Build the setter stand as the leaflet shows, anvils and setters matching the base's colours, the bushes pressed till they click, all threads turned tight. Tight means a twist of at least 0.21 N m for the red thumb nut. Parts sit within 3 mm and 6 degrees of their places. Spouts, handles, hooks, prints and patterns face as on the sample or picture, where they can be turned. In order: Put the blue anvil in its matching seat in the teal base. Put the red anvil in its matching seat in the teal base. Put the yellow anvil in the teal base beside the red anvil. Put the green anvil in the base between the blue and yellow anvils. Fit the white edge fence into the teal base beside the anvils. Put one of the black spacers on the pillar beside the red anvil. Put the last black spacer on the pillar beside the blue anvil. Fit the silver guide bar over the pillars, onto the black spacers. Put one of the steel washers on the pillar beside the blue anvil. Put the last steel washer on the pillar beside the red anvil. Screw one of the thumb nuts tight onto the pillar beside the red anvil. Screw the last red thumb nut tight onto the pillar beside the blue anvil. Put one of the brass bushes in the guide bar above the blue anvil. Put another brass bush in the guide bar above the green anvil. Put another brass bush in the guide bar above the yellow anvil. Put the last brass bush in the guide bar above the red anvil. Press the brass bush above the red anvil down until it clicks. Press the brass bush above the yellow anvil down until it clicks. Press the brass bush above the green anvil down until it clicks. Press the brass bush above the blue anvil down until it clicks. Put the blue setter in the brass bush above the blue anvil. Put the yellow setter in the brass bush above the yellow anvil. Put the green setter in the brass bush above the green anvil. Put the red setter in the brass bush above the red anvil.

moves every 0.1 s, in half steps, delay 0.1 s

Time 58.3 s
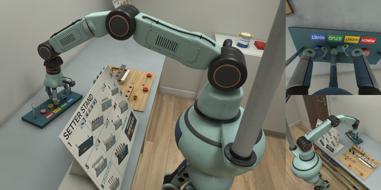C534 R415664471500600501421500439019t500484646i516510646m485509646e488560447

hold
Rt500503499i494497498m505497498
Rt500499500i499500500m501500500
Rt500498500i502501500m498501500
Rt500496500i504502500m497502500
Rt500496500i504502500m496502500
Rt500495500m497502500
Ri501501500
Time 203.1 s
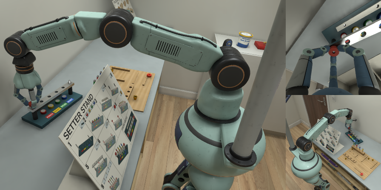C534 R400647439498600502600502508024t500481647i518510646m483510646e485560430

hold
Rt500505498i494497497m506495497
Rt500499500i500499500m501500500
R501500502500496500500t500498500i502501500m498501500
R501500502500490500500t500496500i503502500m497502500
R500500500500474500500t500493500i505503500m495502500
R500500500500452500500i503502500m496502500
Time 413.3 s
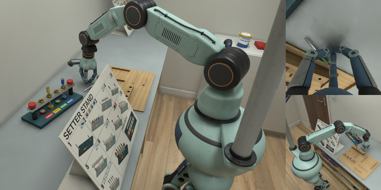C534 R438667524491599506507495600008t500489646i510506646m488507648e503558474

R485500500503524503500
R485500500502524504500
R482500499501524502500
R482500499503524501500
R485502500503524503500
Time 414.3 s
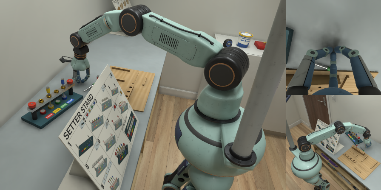C534 R429667524491599514550492586007t500489646i510506646m490506647e499564471

R489500501501514502500
R491502500501512502500
R494502501503510501500
R496498500502506499500
R497490499
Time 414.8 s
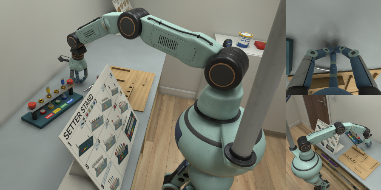C534 R427667524492598517559491580007t500489646i510506646m490506647e497567470

R498480501500502500500
R500472500
R500468500
R500470500
R500478500
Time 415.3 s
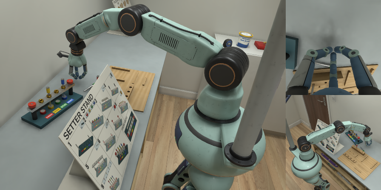C534 R427660524492598517561491579007t500489646i510506646m490506647e498564469

R500490500
hold
hold
R500490500498494501500t500493500i505503500m495503499
R503480497497488499500t500490500i508505500m492504499
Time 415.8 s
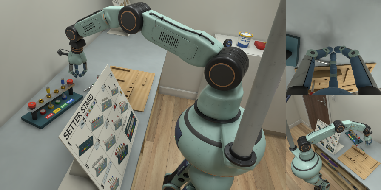C534 R427658524492598517560491579007t500489646i510506646m490506647e498562469

R509472491495480498500m493504500
R517472483493474494500
R522476476493474494500
R525486473493474494500
R528492469493474494500
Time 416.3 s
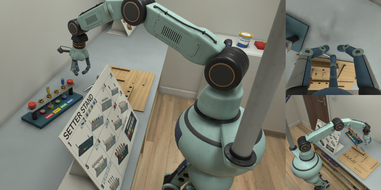C534 R431652519493599510542494591025t500479646i518510646m482510647e500554469

R530498469493474494500
R528502469493474494500
R526508470493474494500
R525516473492474493500
R522520476495474494500
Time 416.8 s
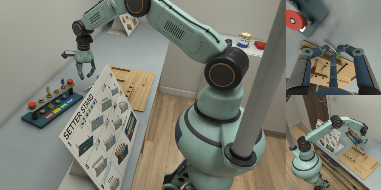C534 R438652511496600503518498598025t500479646i518510646m482510647e503545467

R516528482496480495500
R508530490497486495500
R503528497498492496500
R500522500
R500514500
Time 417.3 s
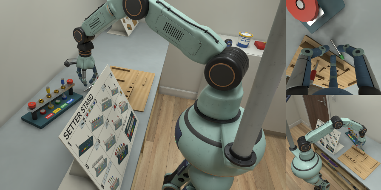C534 R441660508500600500503500600025t500479646i518510646m482510647e501548467

R500510500
R500506500
R500504500
hold
hold
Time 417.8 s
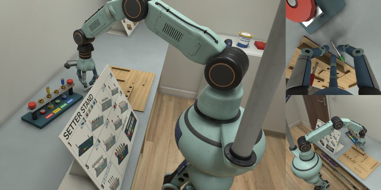C534 R441662508500600500503500600025t500479646i518510646m482510647e501549467

hold
R503506501501500502500
R507512501501498502500
R507518501
R504524500
R501524502
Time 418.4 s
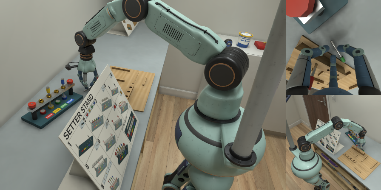C534 R443664508499600500502500600025t500479646i518510646m482510647e501550468

R498520501501500502500
R500516500
R502512499
hold
hold
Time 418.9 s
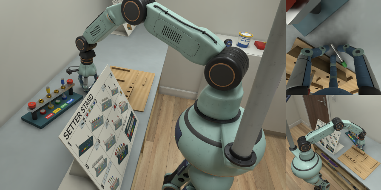C534 R443669508499600500502500600025t500479646i518510646m482510646e500553468

hold
Rt500504500i496498500m504498500
hold
Rt500504500i496498500
Rt500504500i496498500m504498500
Rt500504500i496498500m504498500
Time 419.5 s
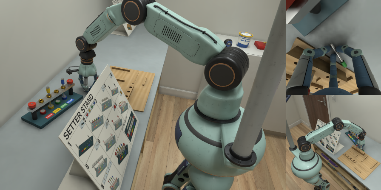C534 R443669508499600501502500600017t500483646i514508646m486508646e500553468

Rt500504500i496498500
Rt500504500i496498500m504498500
Rt500501500i498498499m502499499
Rt500504498i493495496m507496496
Rt500508495i488493492m511494493
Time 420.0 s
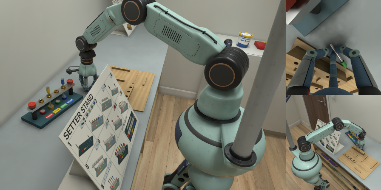C534 R443669508498600501502499600009t500488646i511507647m490505646e500553468

Rt500508495i487493492m511494493
Rt500507496i488493493m509496495
Rt500502499i493496496m505499498
Rt500501500i495497498m503501499
hold
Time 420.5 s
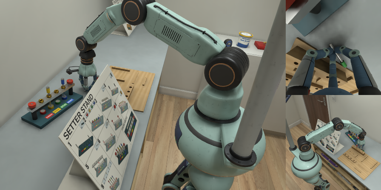C534 R443669508499600500502500600002t500491644i510506645m493502644e500553468

hold
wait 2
Rt500501500i495497498m502501500
Rt500497501i499499499m498503501
Rt500493501i503502500m494506502
Rt500492502i505503501m493506503
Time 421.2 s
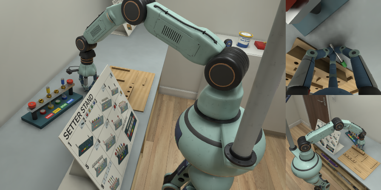C534 R443669508499600500502500600005t500489645i511506646m492503644e500553468

Rt500493502i505503501m493506502
Rt500497501i504502501m496503501
R500502500t500497501i502501501m497502501
R500506500m498501501
hold
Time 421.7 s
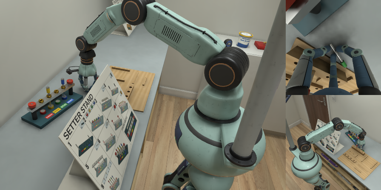C534 R443669508499600500502500600018t500483646i515509646m485509646e500553468

R500508500
R500510500
Rm498502501
hold
Ri501501501
hold
Rt500501500i498499500m501500500
Rt500505498i493496497m507496497
Rt500509496i488493494m512493494
Rt500510495i488493493m512493493
Rt500506498i492495495m507497496
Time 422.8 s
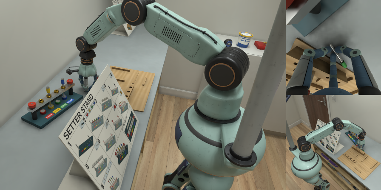C534 R443670508498600500502500600009t500487644i511506645m490505644e500553468

Rt500500501i497499499m500502501
hold
hold
hold
R496506502
R491504504
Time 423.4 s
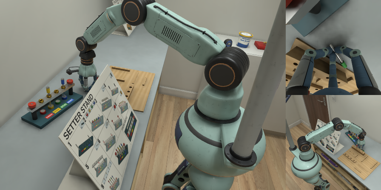C534 R443670508498600500502500600005t500489644i511506644m492502643e500553468

R486504504
R485504505503502501500
R483504506t500501500i496497499m501502501
R480504505502504504500
R477506506502506504500m502502500
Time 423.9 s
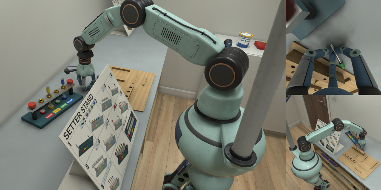C534 R439669509498600502503499600005t500489644i510507645m491502643e499556468

R473506508502508504500i496497498
R470506507502510504500t500501500
R468506508502512504500
R469506510502514504500
R469506510502516504500
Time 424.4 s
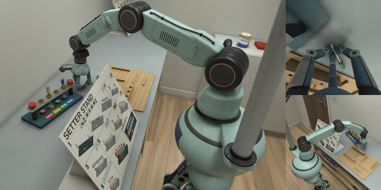C534 R433669511495600503510497599005t500490644i510507645m491502643e498561468

R471506509502518504500
R471506509500520504500m503501500
R475506507500520504500
R477506506502518504500
R480506505501516502500t500501500i495496498
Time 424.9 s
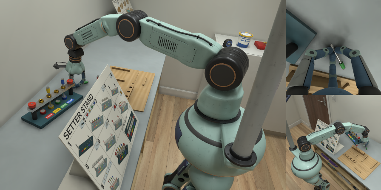C534 R425669513492600505528497596005t500490644i510507645m492502643e496569468

R482506504499514503500
R484506503499512503500
R490506502501510502500
R494506501501506502500t500499500i497497498m501502500
Ri498498499m500503501
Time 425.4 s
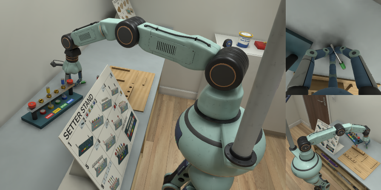C534 R421669515491599506540498592004t500490645i510507646m492502643e495575468

Rt500498501i499498499m499503501
Rt500499501
Rt500500501i497497499m501502501
Rt500498501i499498499m499503501
R498504501t500495501i502500500m496505502
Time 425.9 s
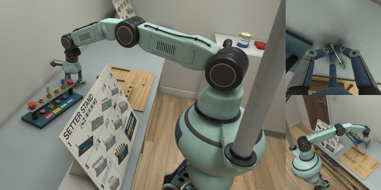C534 R421669515490599506541498591006t500490645i510507646m491503644e495575468

Rt500492502i505502501m494506503
R498502501i505502501m494506502
Rt500493502m494506502
Rm494505502
R501500497t500495502
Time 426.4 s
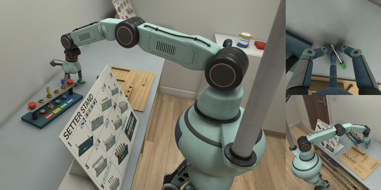C534 R420669515490599506541498591017t500484646i515509647m487507645e495575468

R501496497
R500488500m496503502
R500480500t500501500m498501502
R500474500t500502499m501499500
R500472500t500502499m503498499
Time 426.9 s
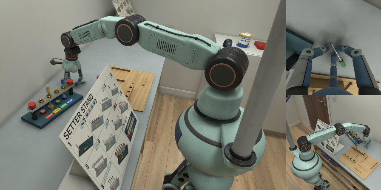C534 R420666515490599506541498591024t500479648i516509647m482512648e495572468

R500474500
R500482500t500501500
R500492500
Rm500499500
hold
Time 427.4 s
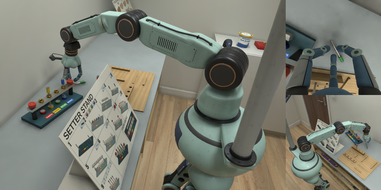C534 R420661515490599506541498591021t500482647i516509647m484510647e496568468

hold
R500490500495504504500t500497500i503501500m498501500
R503482501491508509500
R506478504487510515500i502501500
R507480506482512519500m499501500
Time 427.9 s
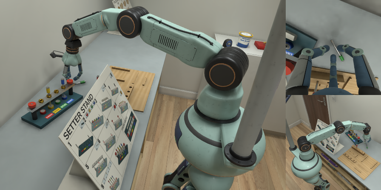C534 R420658515486599502544504590025t500479647i518510647m483510647e497565469

R510480508480514518500
R513482509480516518500
R514484511478516519500
R517486512478514519500
R517488514477514517500
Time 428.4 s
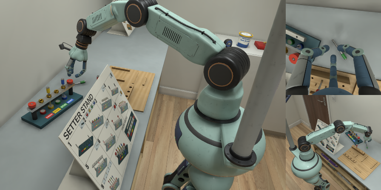C534 R423653516470595489552527581026t500479647i518510647m482510647e503556474

R517490514477514517500
R519492513477514517500
R520494515476512515500
R520496515474512516500
R518498516474512516500
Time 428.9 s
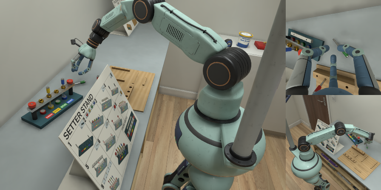C534 R428650520451583473556554563026t500479647i518510647m482511647e510555482

R518500516475512514500
R520502515475512514500
R517510514474510514500
R514514511474508514500
R510520508479508512500
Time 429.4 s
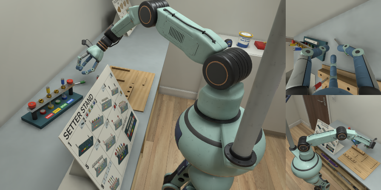C534 R433651524437567461553574542026t500479647i518510647m482511647e516561490

R506524504484506508500
R503522501
R500520500
R500516500
R500512500
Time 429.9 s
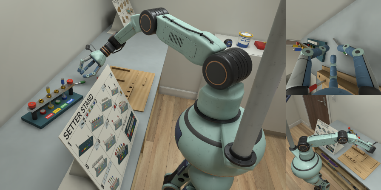C534 R434656525433560457550580533026t500479647i518510647m482511647e518570493

hold
R500504500
hold
hold
hold
R499506498
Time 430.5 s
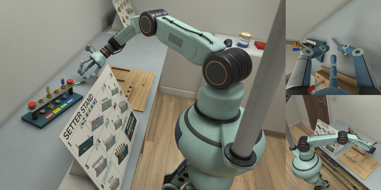C534 R434658525433560457550580533026t500479647i518510647m482511647e518571493

R499514498498500501500
R497520499
R498520501
R500522500
R500524500
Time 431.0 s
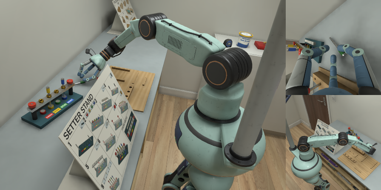C534 R433662525433560456550580532026t500479647i518510647m482511647e518575494

R500524500
R500522500
R500514500
R502510499
R500506500
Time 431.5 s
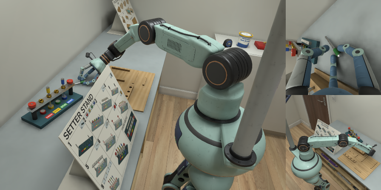C534 R433667524433560456550580532026t500479647i518510647m482511647e518581494

hold
hold
R500506500t500505500i495498500m505498500
R500510500
Rt500506500i495499500m505498500
Rt500503499i497500499m503500499
